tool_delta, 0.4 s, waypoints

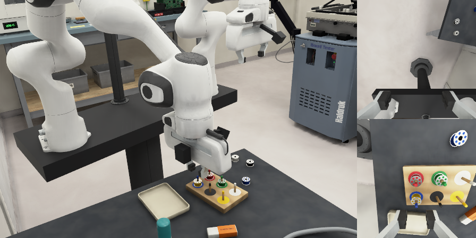R 17 454 683, 0 100 0, 64 0 -77, 29. L 213 261 1006, 0 100 0, -77 0 -64, 80. Camera 516, -3 42 91, 100 6 0

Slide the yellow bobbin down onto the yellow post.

R501500530500500500500
